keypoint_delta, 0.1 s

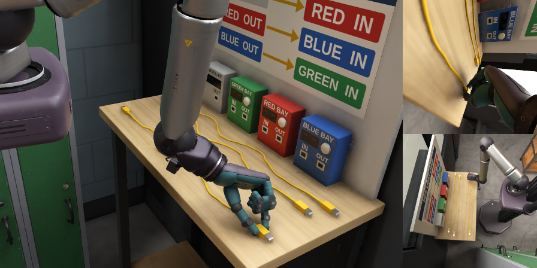R 138 518 589, 38 72 -58, 83 0 56, 3, tips 15 34 124, 16 60 125, 7 43 73, -10 40 65, -21 39 59. Base. Camera 1413, 3 48 88, 100 -5 0

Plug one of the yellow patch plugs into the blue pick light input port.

R500500500504500502496500497t503529486i505471486m500500497r500500498l500500498
